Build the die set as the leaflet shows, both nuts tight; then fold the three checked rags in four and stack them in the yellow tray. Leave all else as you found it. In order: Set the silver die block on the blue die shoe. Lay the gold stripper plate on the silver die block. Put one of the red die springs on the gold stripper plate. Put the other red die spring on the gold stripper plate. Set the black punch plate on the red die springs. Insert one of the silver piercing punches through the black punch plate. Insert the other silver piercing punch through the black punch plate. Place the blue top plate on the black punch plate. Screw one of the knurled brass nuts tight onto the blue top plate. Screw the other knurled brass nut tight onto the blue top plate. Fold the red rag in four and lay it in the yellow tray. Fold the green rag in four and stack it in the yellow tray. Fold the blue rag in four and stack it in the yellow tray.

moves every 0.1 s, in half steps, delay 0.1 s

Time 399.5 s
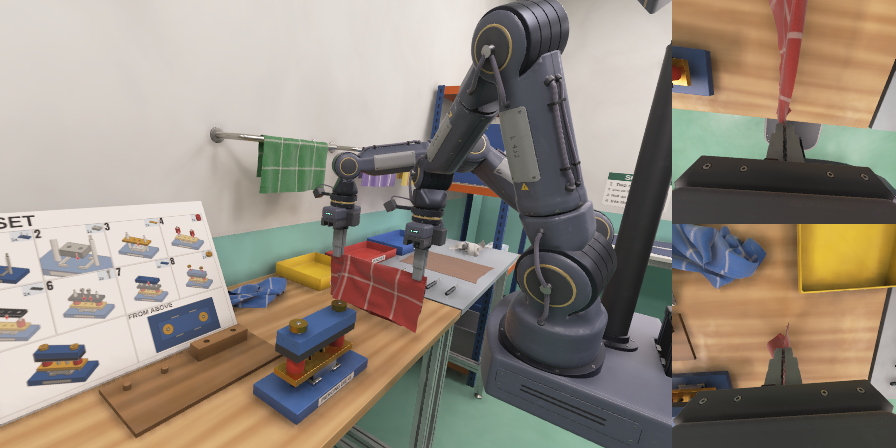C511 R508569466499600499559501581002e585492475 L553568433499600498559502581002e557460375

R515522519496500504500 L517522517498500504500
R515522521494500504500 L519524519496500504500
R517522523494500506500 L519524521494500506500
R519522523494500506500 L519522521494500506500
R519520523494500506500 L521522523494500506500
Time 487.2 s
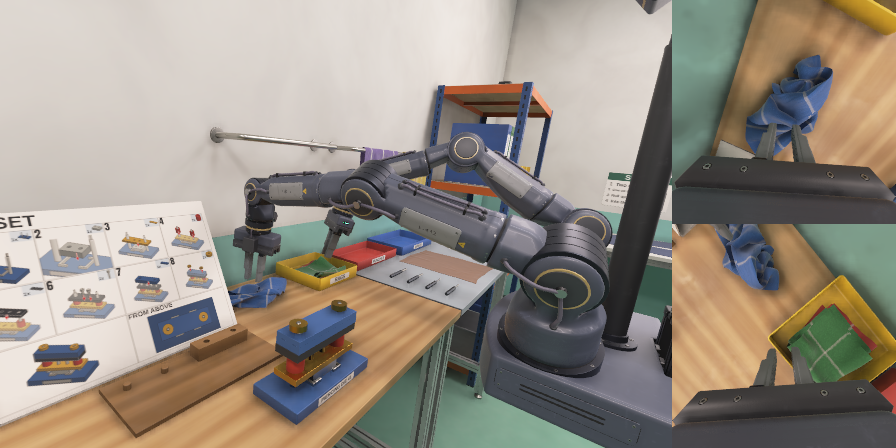C511 R500578495474596492470500595021e588494486 L453591462495600503595505470021e519523414

L502534498498500498500
L504532498
L504526496498500500497
L504518498
L506512500
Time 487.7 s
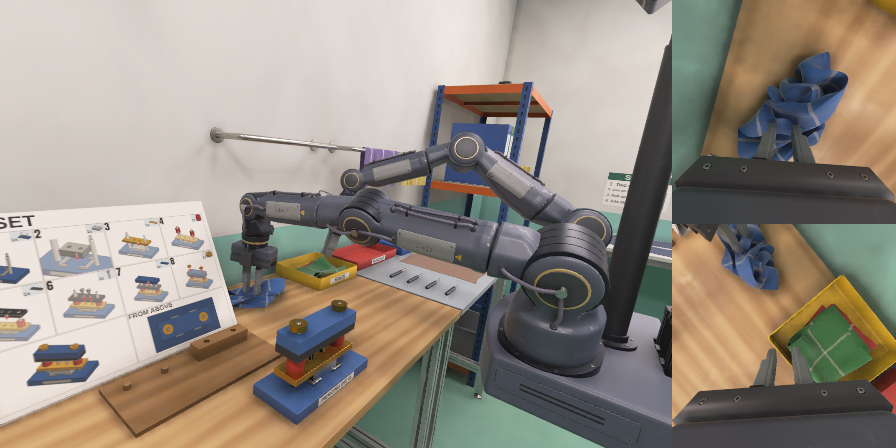C511 R500578495474596492470500595021e588494486 L453598462497600501595503470021e520535418

Le504522506
L504500496
hold
hold
L506498496500500500503
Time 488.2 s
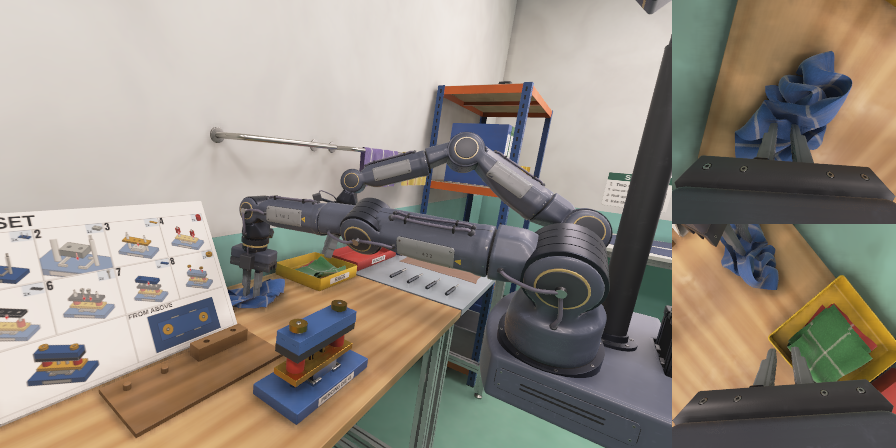C511 R500578495474596492470500595021e588494486 L453600462497600501595504470018e520536418

hold
hold
hold
L506498498500500500503
L506498498500500500497
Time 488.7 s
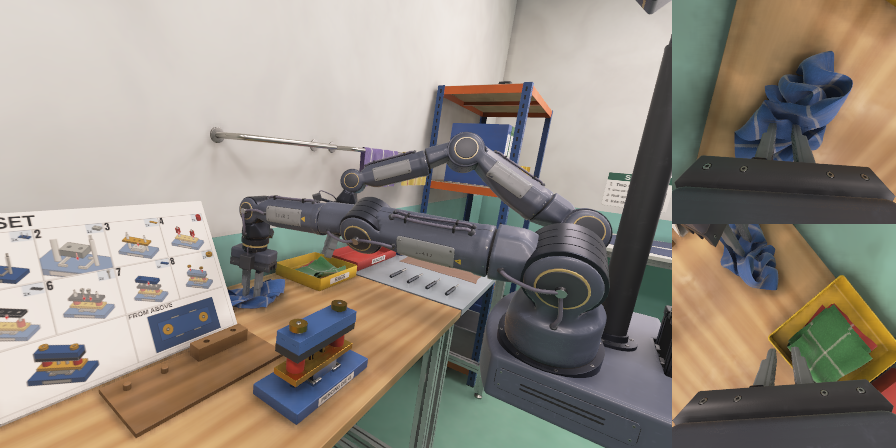C511 R500578495474596492470500595021e588494486 L453600462497600501595503470021e520536418

hold
hold
hold
hold
L504502498
L504506498
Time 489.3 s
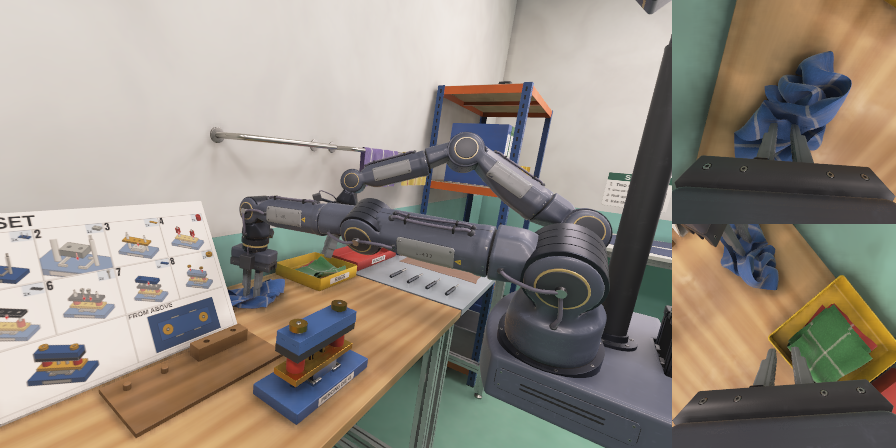C511 R500578495474596492470500595021e588494486 L453600462497600501595503470018e521537418

L506504498500500500503
hold
L504502496
hold
L506502496500500500497
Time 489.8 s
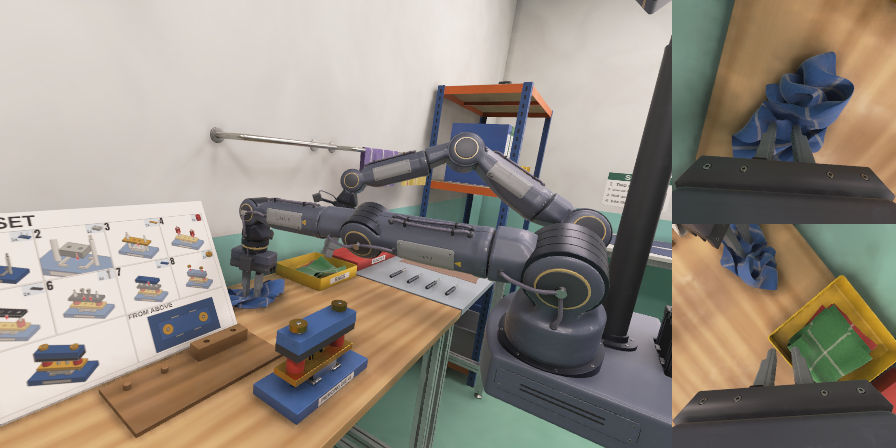C511 R500578495474596492470500595021e588494486 L453601462497600501595503470021e521538419

L506502498500500500493
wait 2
L506502496500500500504
L504504496
hold
L504502498500500500496
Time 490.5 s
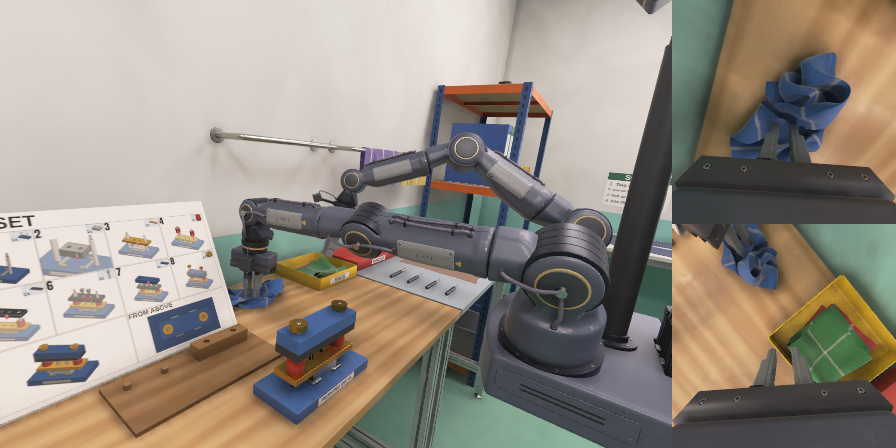C511 R500578495474596492470500595021e588494486 L453601462497600502595503470015e521538419

hold
L504504498500500500495
L504504498500500502504
L504502498500500502490
hold
L504504496500500500510
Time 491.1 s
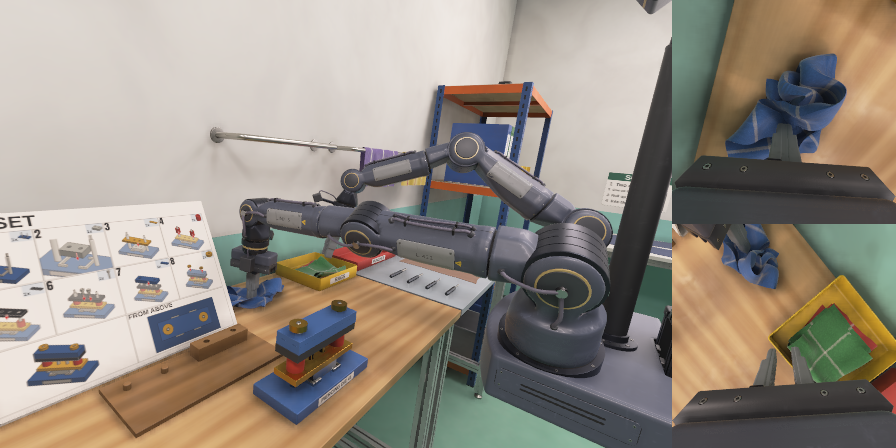C511 R500578495474596492470500595021e588494486 L453601462497600502595503470000e521538418

hold
L504502496
hold
L506502498500500500497
hold
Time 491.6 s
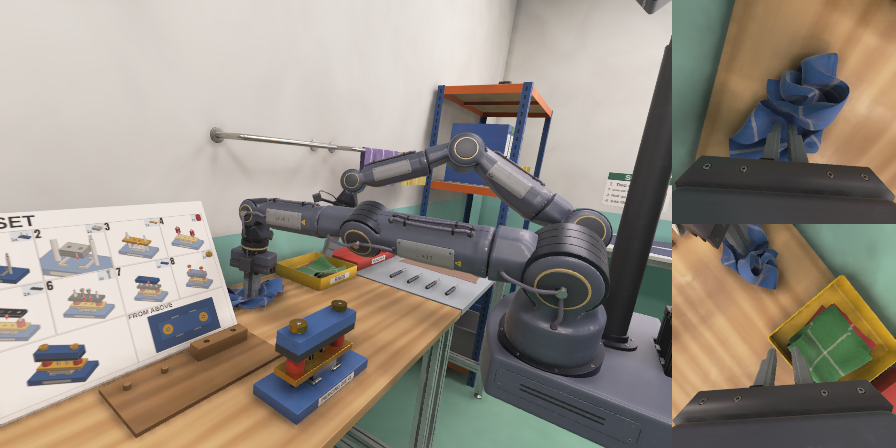C511 R500578495474596492470500595021e588494486 L453601462497600502595504470010e521538418

hold
hold
L506504496500500500495
hold
hold
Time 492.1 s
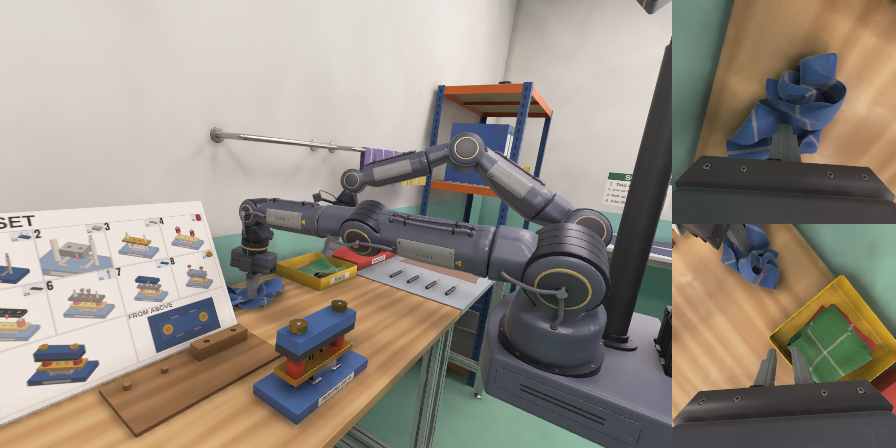C511 R500578495474596492470500595021e588494486 L453601462497600502595503470000e520537418

L504502498
hold
hold
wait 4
L504492498
L506486496500500502500
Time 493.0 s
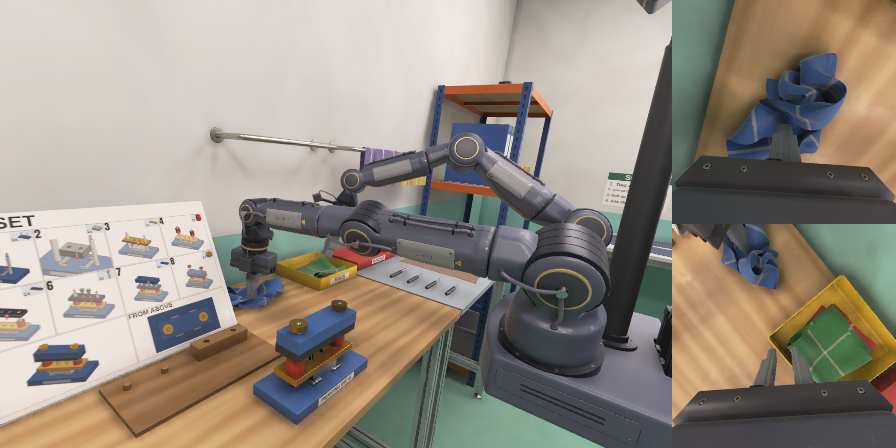C511 R500578495474596492470500595021e588494486 L453601462497600502595503470000e521537418

L506476494
L508466492502498504500
L512462495502494504500
L512460493502490504500
L512464493504488502500
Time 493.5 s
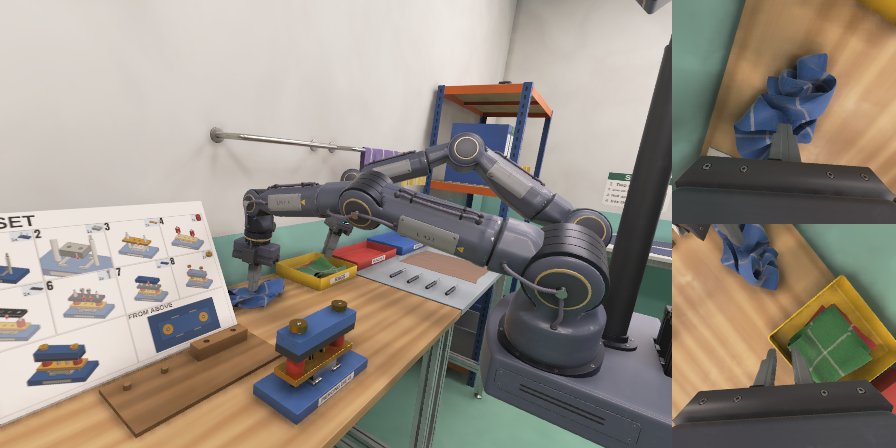C511 R500578495474596492470500595021e588494486 L454593461494600503596507475000e519519411

L512470493504488502500
L510478493502492502500
L508484496500494500500
hold
hold
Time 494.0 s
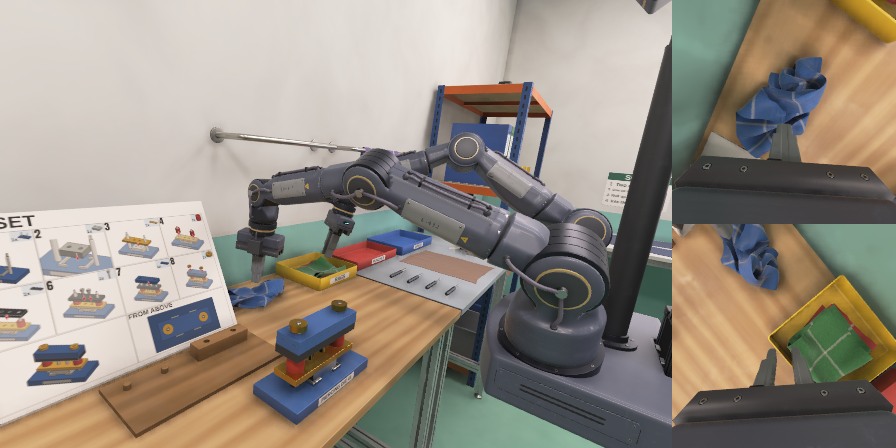C511 R500578495474596492470500595021e588494486 L456588460493600504598508482000e519512408

hold
L504498498
hold
hold
hold
L500502502500504500512
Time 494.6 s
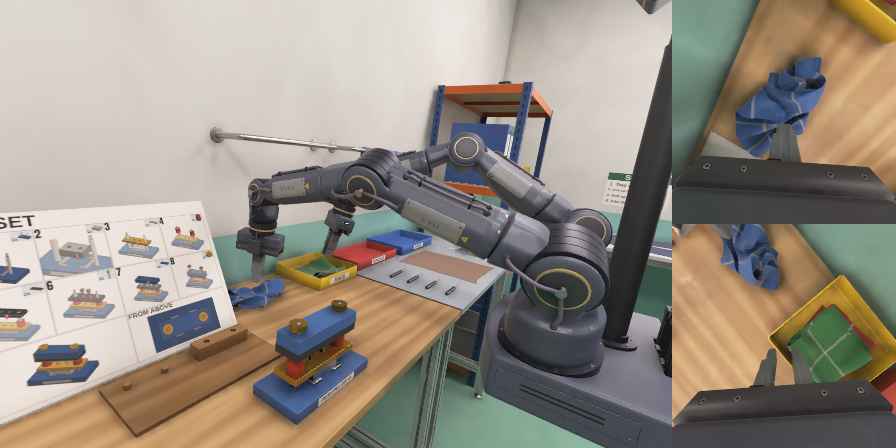C511 R500578495474596492470500595021e588494486 L456588460493600504598508482000e519512408

L498506504500508500527
L494512504498512498500
L494516504496512496529
L496522506496510494500
L498522504496508496500
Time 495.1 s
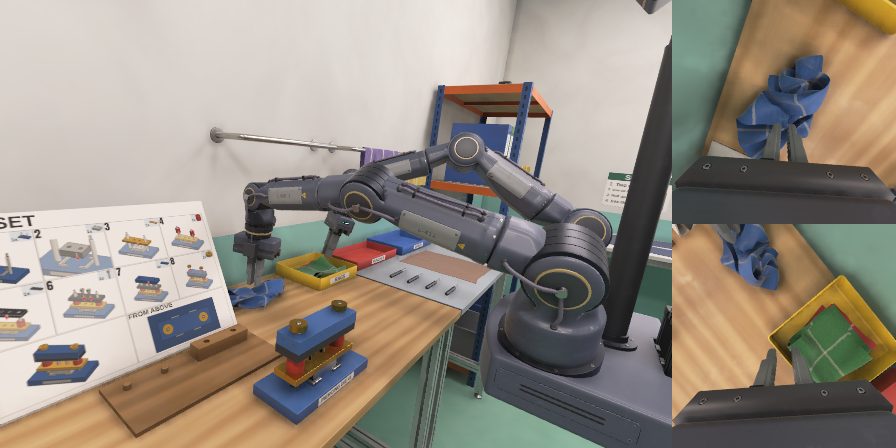C511 R500578495474596492470500595021e588494486 L454592461497600502596504473024e519523413

L500524500498506498500
L502524498498504498500
L504522498
L506520500
L504512496
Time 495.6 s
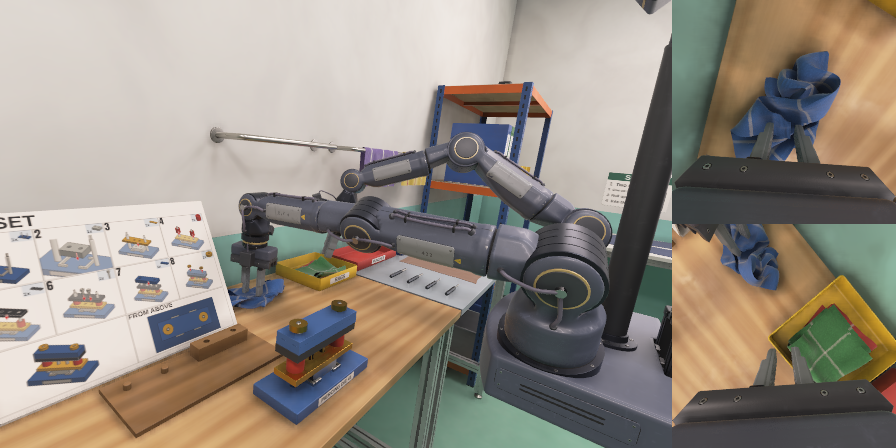C511 R500578495474596492470500595021e588494486 L453598462499600501595502469029e521536418

L504510496
hold
hold
hold
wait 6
L506502498
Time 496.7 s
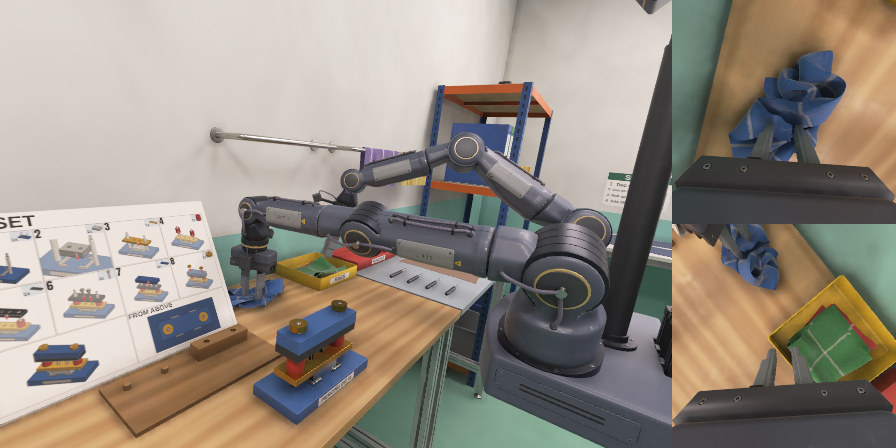C511 R500578495474596492470500595021e588494486 L453600461498600501595502470029e521538418

L506506498
L506506496
L506504496
hold
L506502498
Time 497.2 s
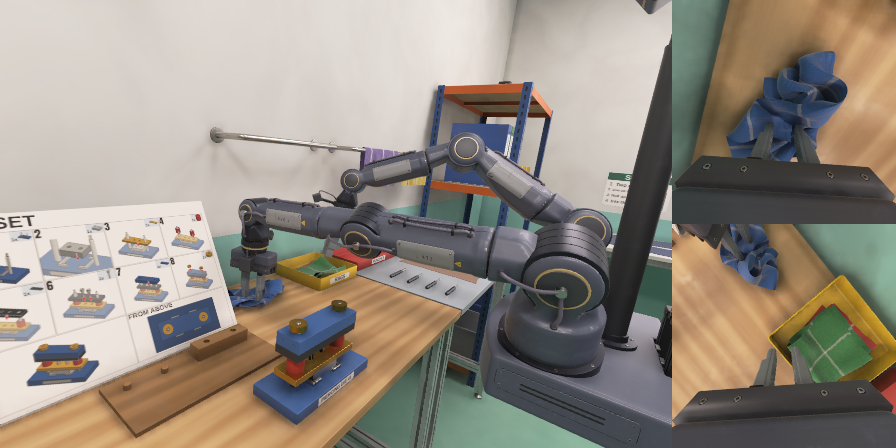C511 R500578495474596492470500595021e588494486 L453601461498600501595502470029e521539419

hold
L504502496
hold
L506502498
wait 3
L506502496500500500496
hold
L508504496500500500490
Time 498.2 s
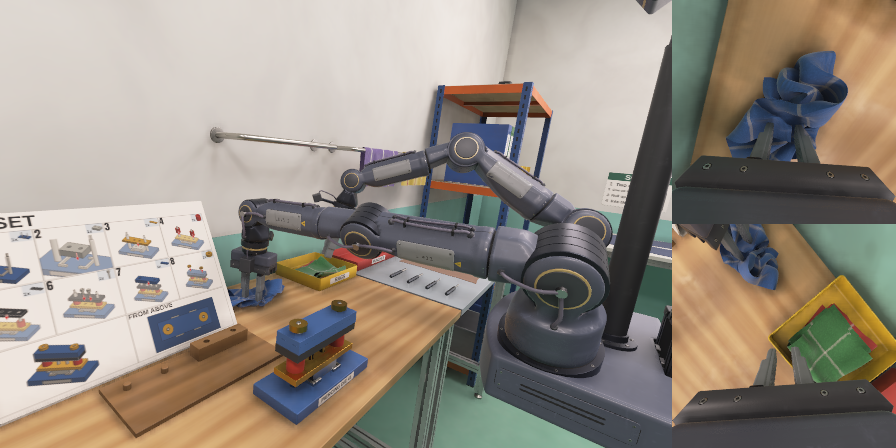C511 R500578495474596492470500595021e588494486 L453601461499600501595502470025e521539418

L510504497
L512504495500500500497
L512506495
L510506497500500500495
R502498500 L510504497
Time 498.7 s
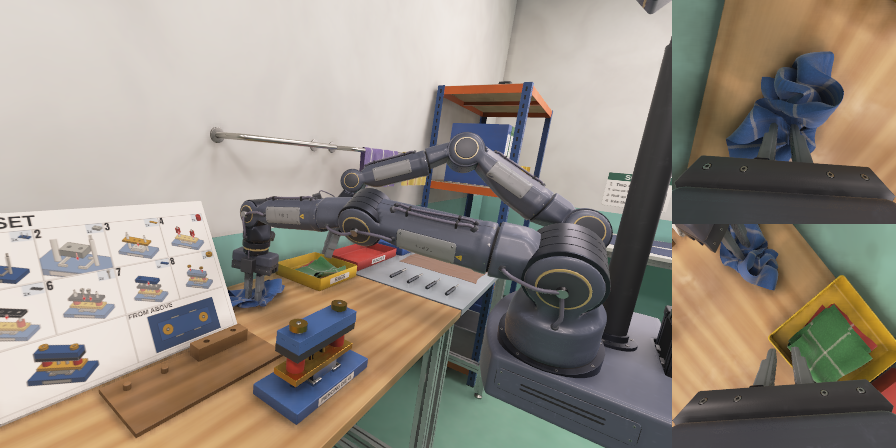C511 R500578495474596492470500595021e588494486 L454601461498600501595502470013e519530415

L512506495
hold
hold
hold
hold
L506504496498500498496
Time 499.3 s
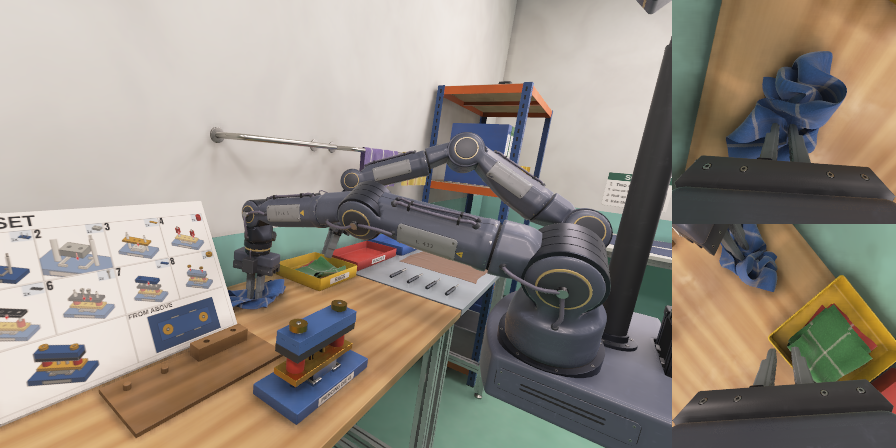C511 R500578495474596492470500595021e588494486 L455601461498600502595503470013e518527413

L508504496
L510504497500500500494
L512504495
L512506495
L510506497
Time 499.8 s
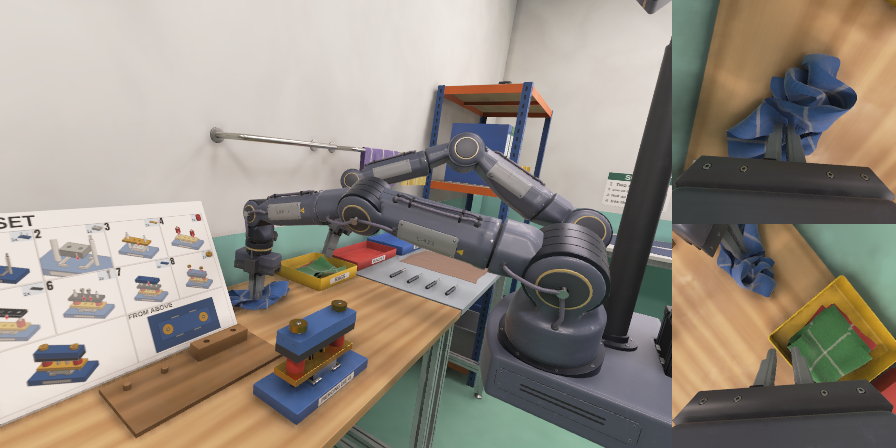C511 R500578495474596492470500595021e588494486 L456601460498600502595503470006e518525412

L508504496
hold
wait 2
L504494498
L506488496
L508480496500498500500
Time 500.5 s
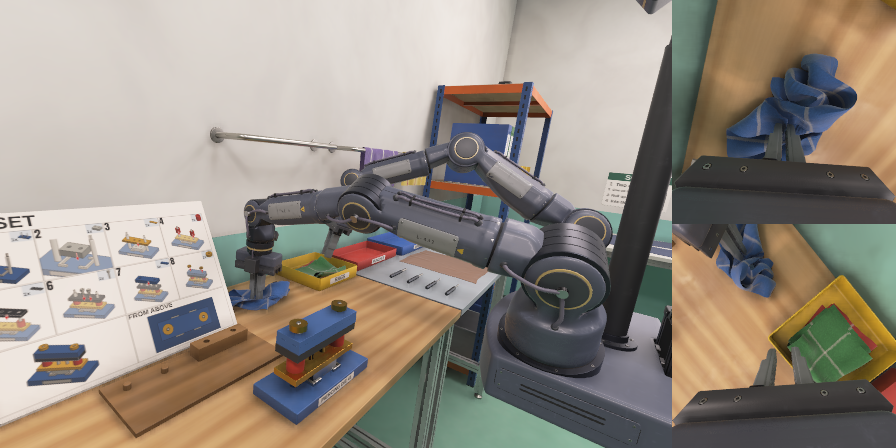C511 R500578495474596492470500595021e588494486 L457600460498600501595502470005e518523412

L508470494500496502495
L510464493502492502500
L512464493502486502500
L512466493502484502500
L512472495502486502500
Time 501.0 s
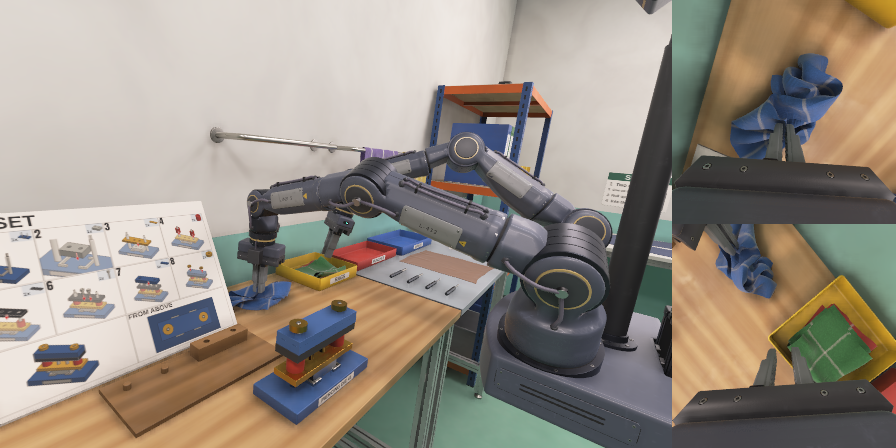C511 R500578495474596492470500595021e588494486 L459592459496600502598504479003e519512408

L510480495502488502500
L510486497502492502500
L506492498
hold
hold
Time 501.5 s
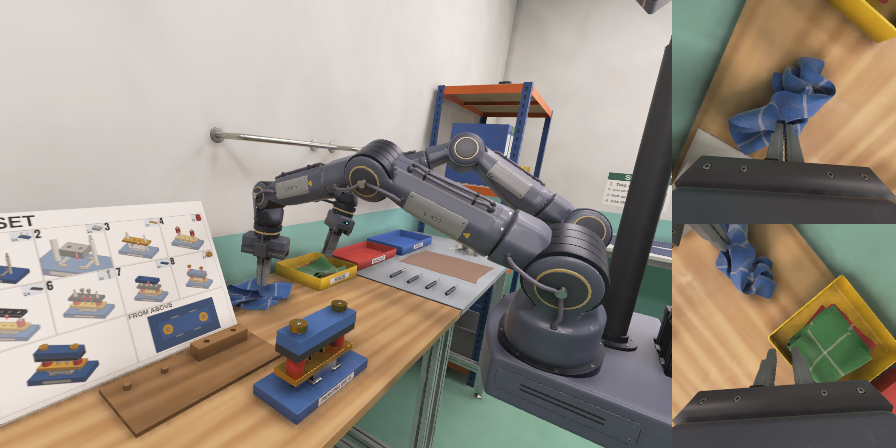C511 R500578495474596492470500595021e588494486 L460589458495600503599506485003e520508406

hold
hold
L514498493500492500500
L527496487502486500500
L539494484502480500500
L547496478502474500500
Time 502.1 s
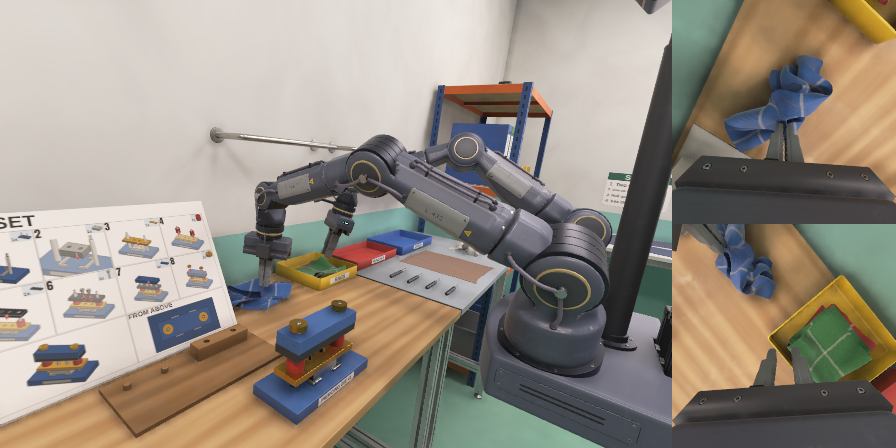C511 R500578495474596492470500595021e588494486 L464589456494600504599506492003e521501403

L553496475502470500500
L558496471502468498500
L561496473502468498500
L561498475502470498500
L561500475502470498500
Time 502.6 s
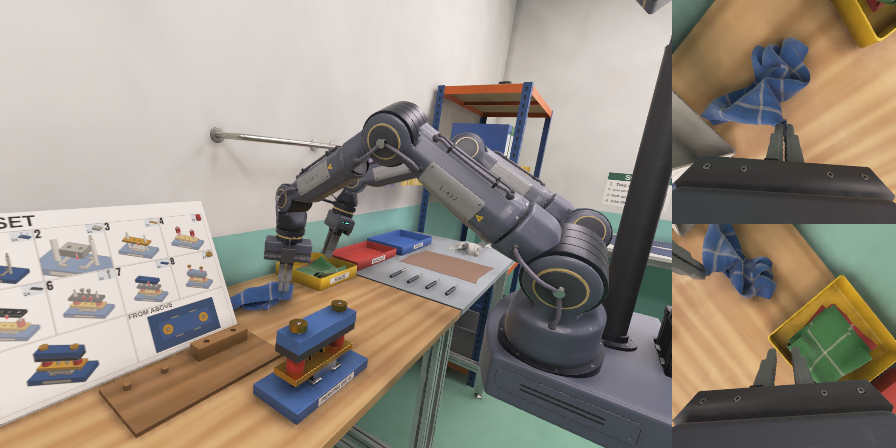C511 R500578495474596492470500595021e588494486 L480588449494600504597505522003e528487397

L561500475500470498500
L563500475500470498500
L561502477502472498500
L561502477502472500500
L563502477500474500500
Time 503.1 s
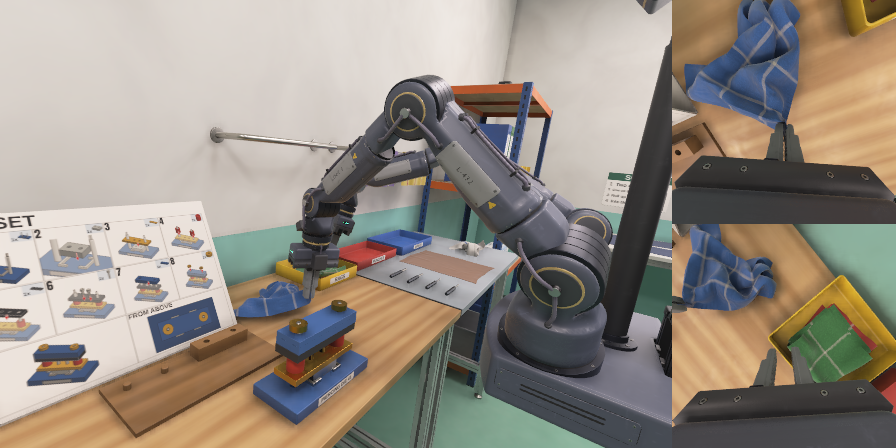C511 R500578495474596492470500595021e588494486 L494589443494600504589503546003e536477395

L563502477500476498500
L561502479502476498500
L561502479502478498500
L561502479500482498500
L555502483500484498500
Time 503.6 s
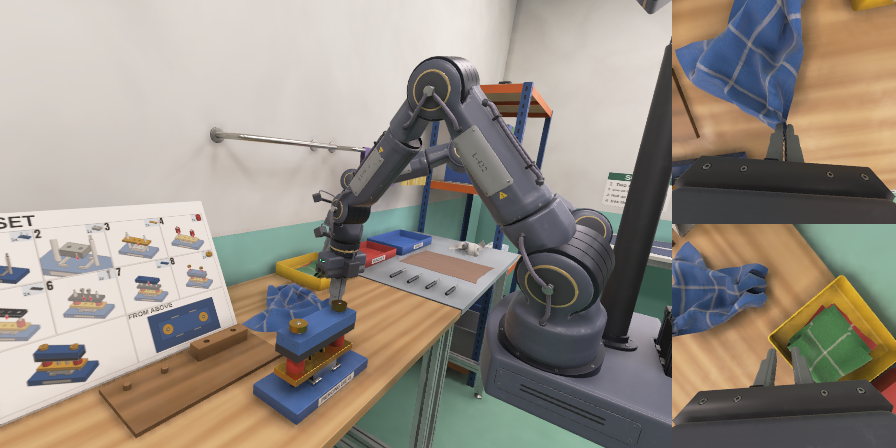C511 R500578495474596492470500595021e588494486 L511590437494600504577502564003e544471394

L545500486500486500500
L535500488500490500500
L524498491500494500500
L512498497
L504500500500498500500
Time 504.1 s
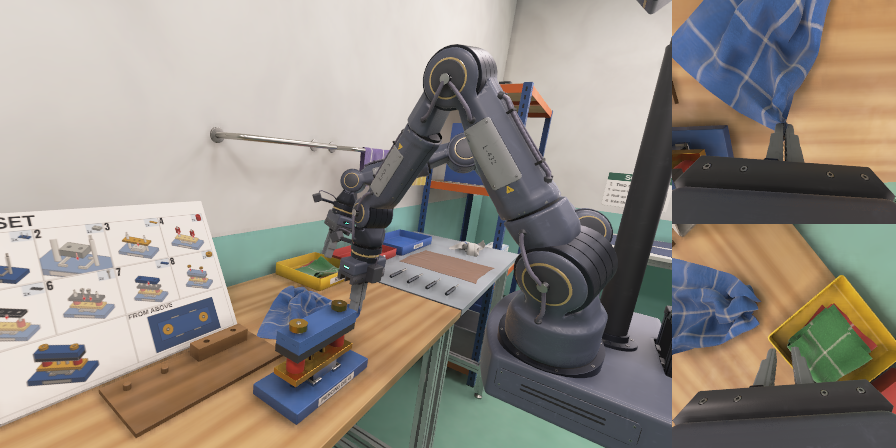C511 R500578495474596492470500595021e588494486 L520590434494600504570502571002e548468394

L502500500
hold
hold
L512502497496502504500
L522506495492504510500
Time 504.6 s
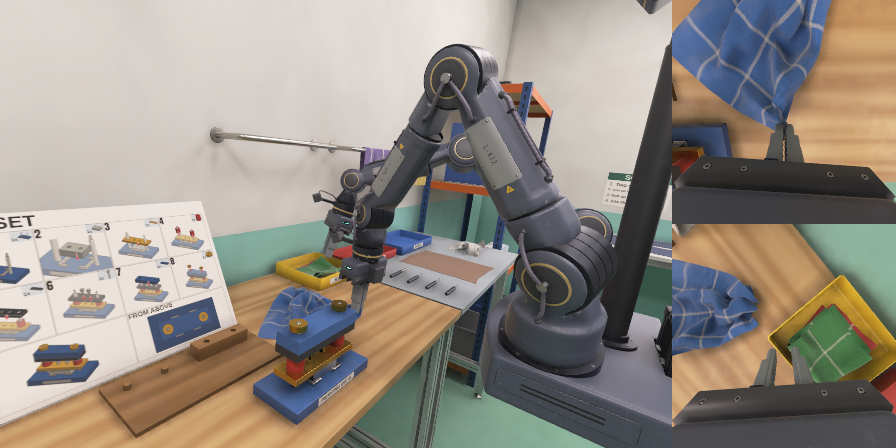C511 R500578495474596492470500595021e588494486 L521591434493600503570503571002e549468395

L534508492487504515500
L541510490485506519500
L547516490481506521500
L547520490479506523500
L540522492481506523500
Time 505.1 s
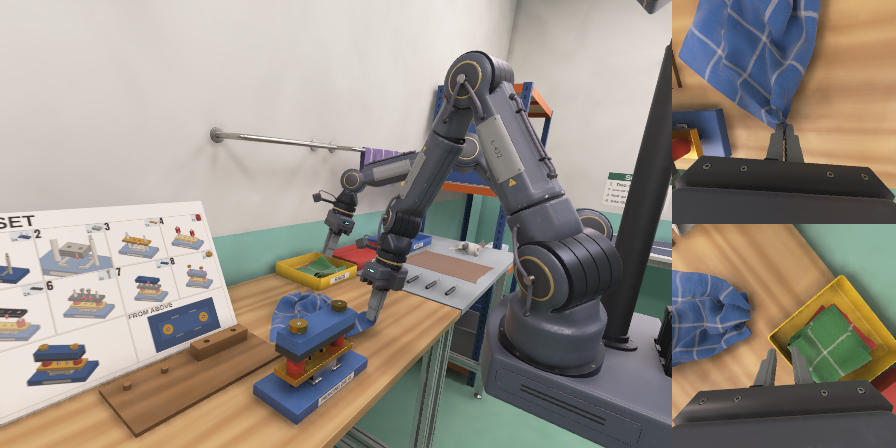C511 R500578495474596492470500595021e588494486 L532595432476596489571525565003e565467413

L534520494483506519500
L524514497487504513500
L516510497492504510500
hold
hold
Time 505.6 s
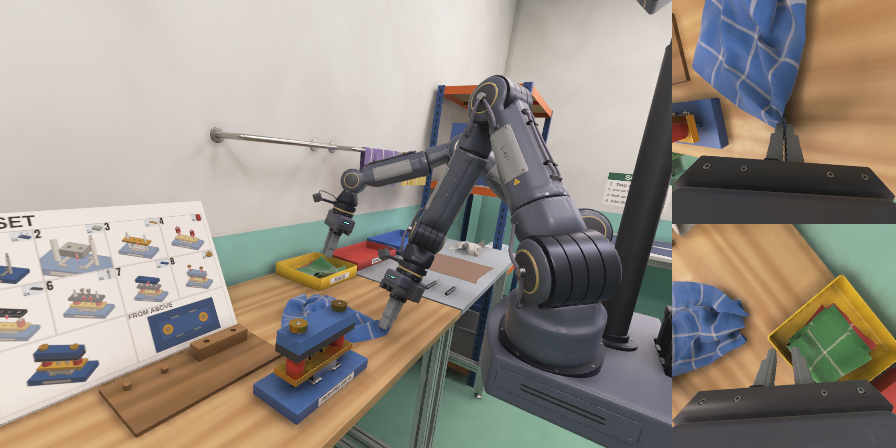C511 R500578495474596492470500595021e588494486 L537599431465591480570540559003e580472426

hold
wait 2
L502500500500500500514
hold
L502498498
hold
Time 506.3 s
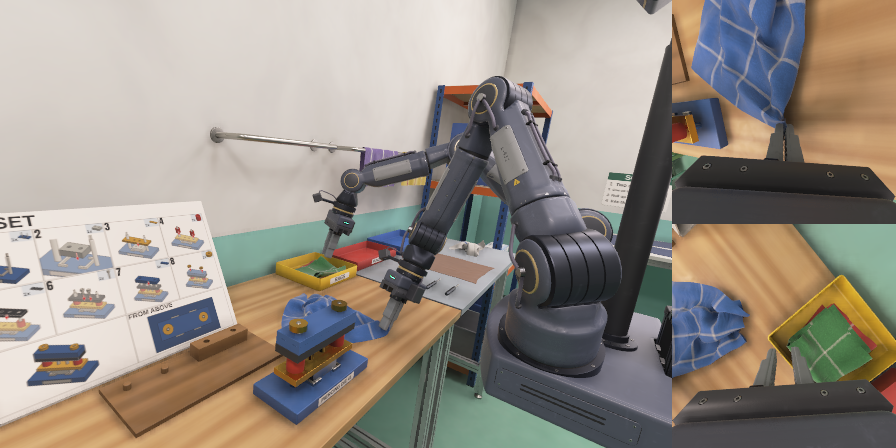C511 R500578495474596492470500595021e588494486 L537599431465592480570540559011e580472426

hold
hold
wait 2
R510498497 L512492507500502498500
R518496495500500498500 L519484511502506496503
R528494493500498496500 L514470509503512488500
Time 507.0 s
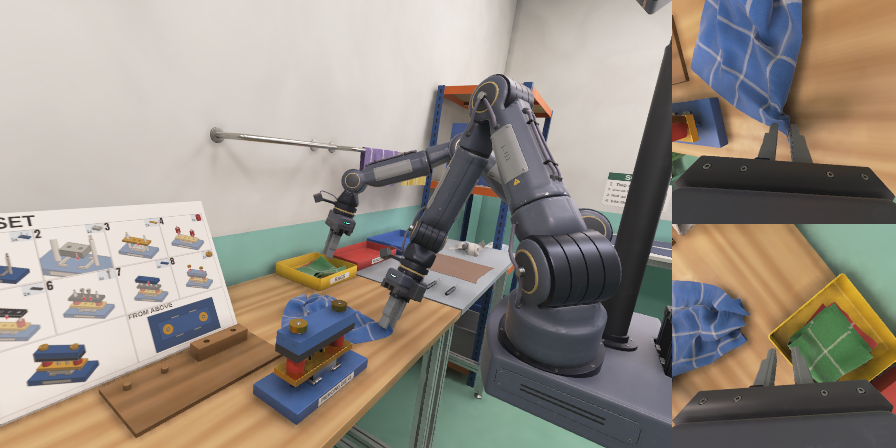C511 R502578495474596492470500595021e589493486 L539597432466592481572538558017e580470424

R534494492502498494500 L504460504501520482505
R537496490502498494500 L492456502501524480500
R541496488502498494500 L486460499503528482500
R541496486502496496500 L482466499503530484500
R541496482502496496503 L478472497501532488500
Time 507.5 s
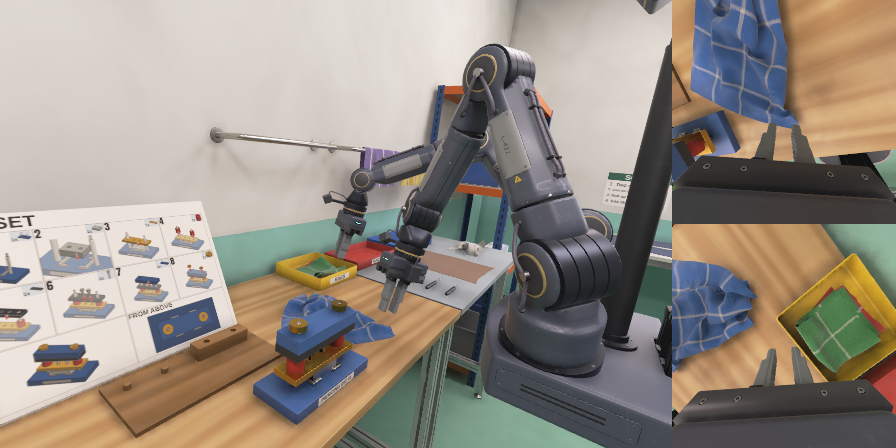C511 R512577492479598493467499594021e594486485 L536586433479597490590523537022e566462403

R537498478500496496500 L474480495498534490500
R535498476500496494500 L472484495498534490503
R535500474 L472488497500532492500
R535500472502498496500 L472488495500534492504
R533500472502496496500 L474488495500534492500
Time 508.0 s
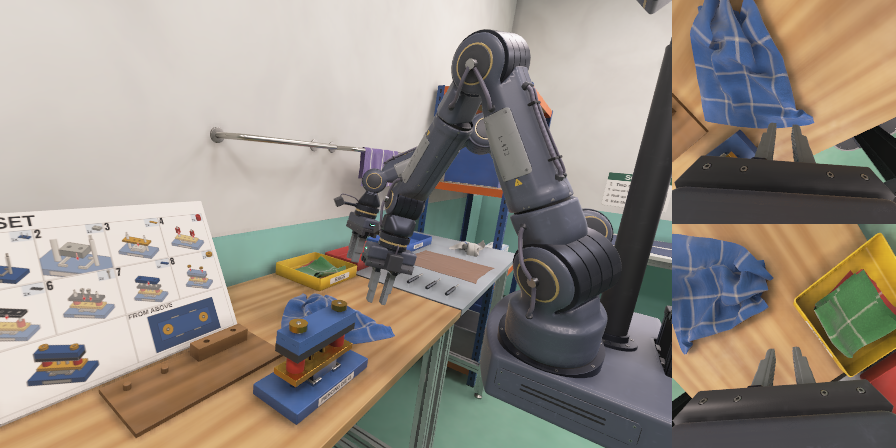C511 R521577485483598494465500594024e598479482 L529583432484599495598516510024e557462392

R531500474502496496500 L472488495500534492500
R533500474500496496500 L472488495498534492500
R531500474500496496503 L472486495500534492500
R533500472 L472486495500534492500
R533500472502496498500 L472488495500534492500
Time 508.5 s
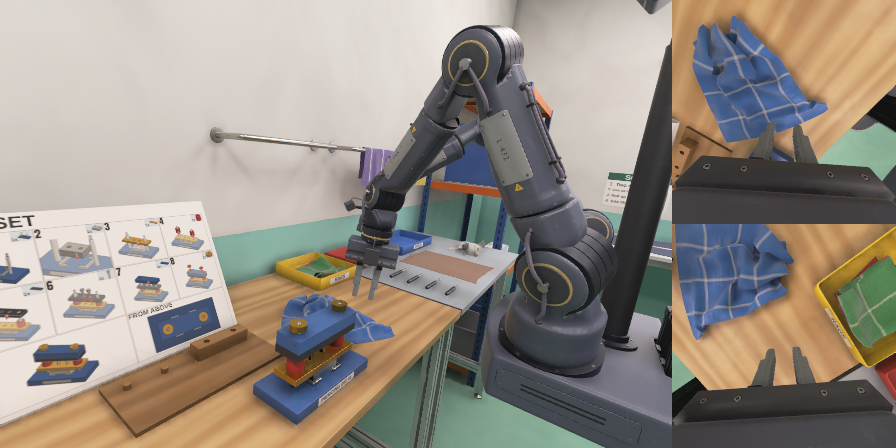C511 R529577478486599494461500592024e602475479 L521580430491600499597508478026e551464383

R533498474502496496500 L472490495500534492503
R531500472500496496500 L472490493500534494500
R530500469500496496500 L472492493498534494500
R528502467 L472494491498534494500
R524502465502498498500 L470496491500534494500
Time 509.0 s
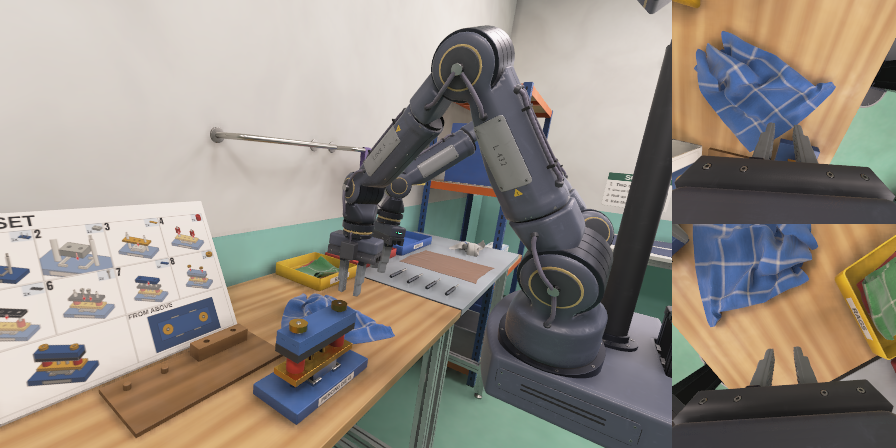C511 R537578470489599495458500591027e605471476 L513578428498600500585501448029e546467379

R518502463502496498500 L471498489502534496500
R510504460500496498500 L471500489502536498500
R506506460500496498500 L471502487500534498500
R502504460 L469502486500534498500
R502504460500498498500 L469504486500534498500
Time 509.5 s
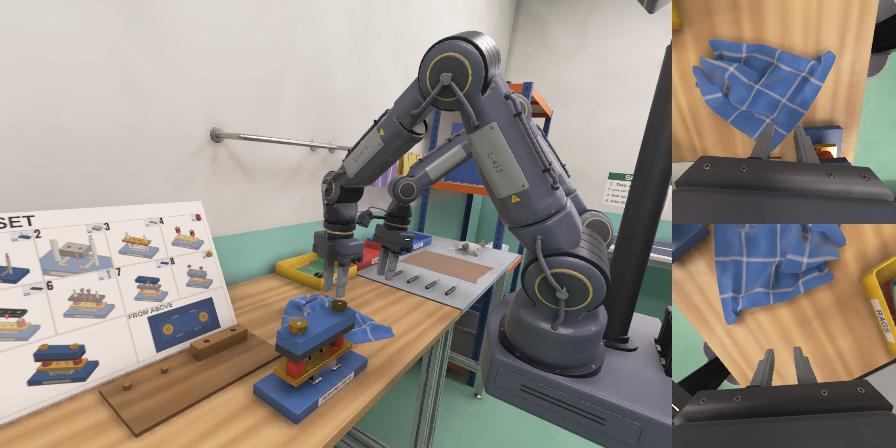C511 R539579460491600496456500590027e604470470 L504578425502600501565500424029e540470376

R500506458500498498500 L471504487502536498500
R500506458 L471506485502536498500
R500504460500498500500 L471506487502534498500
R502504462500496498500 L471504487500534498500
R500504460 L469504486500536498500
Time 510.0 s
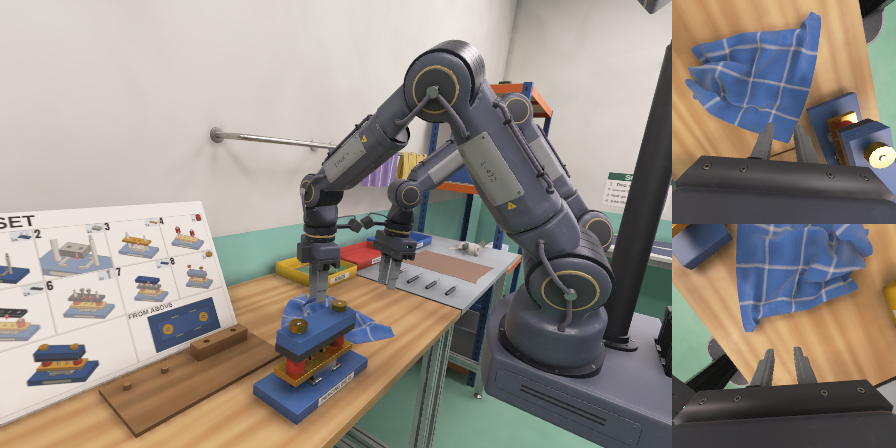C511 R539581449493600496454500589027e601471464 L495580421505600501536499407029e535475373

R500506460502498500500 L471506487502534498500
R500508460502498500500 L473506487502534500500
R500508462500496500500 L475508485500534500500
R498510466 L477514487500534500500
R498516466 L479518487502532500500
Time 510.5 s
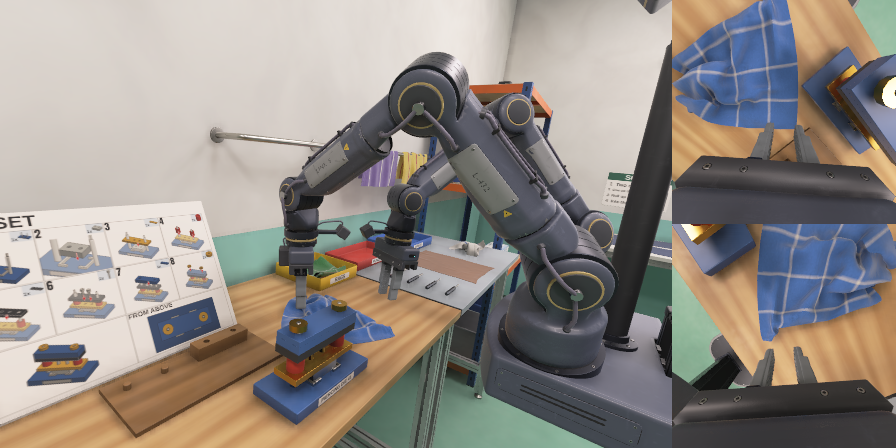C511 R538583438493600496451500587027e598473458 L487583417506600500504500400029e530480371

R497518472 L485522487500530500500
R497520478500500500500 L491522490500526500500
R497514488 L496516492500518500500
R498510492 L498510494500512500500
L500504498500506500500
